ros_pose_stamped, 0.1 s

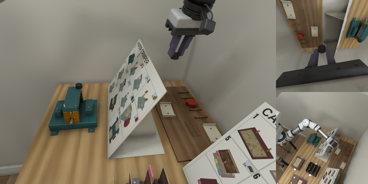R 823 81 310, 2 31 -95, -100 6 0, 24. Base. Camera 511 -305 480, 37 74 -57, 91 -40 7
pose: {position: {x: 0.8231, y: 0.0810, z: 0.3103}, orientation: {x: -0.677, y: 0.719, z: 0.107, w: 0.115}}
gripper: {position: 0.0245}
base: {forward: 0.0000, left: 0.0000, turn_left: 0.000}

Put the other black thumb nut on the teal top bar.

pose: {position: {x: 0.7538, y: 0.1019, z: 0.3139}, orientation: {x: -0.788, y: 0.595, z: 0.126, w: 0.091}}
gripper: {position: 0.0145}
